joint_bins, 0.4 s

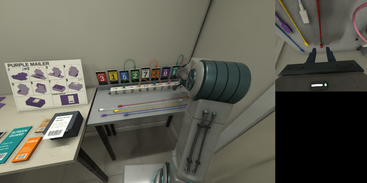R joints 16 16 -1 102 -44 53 -91, 524 -273 39, 9 -61 -79, 99 15 0, 34. Torso joints 219. Head -2 38. Camera 10 147 464, 79 -3 -61, -3 -100 0

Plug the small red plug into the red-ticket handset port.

130 132 127 126 127 124 127 44 128 128 128
